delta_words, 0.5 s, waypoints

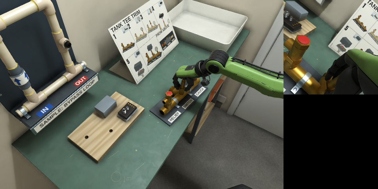R 171 689 615, 2 100 3, -82 0 57, 20, tips 12 29 124, 24 64 125, 7 65 125, -10 41 61. Base. Camera 773, -1 77 64, 100 1 0

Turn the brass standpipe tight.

R right 2 away 2 tipnear 11 cw 21 tipleft 9 close 19t507520493i498490497m499489496r500501496 B500500500
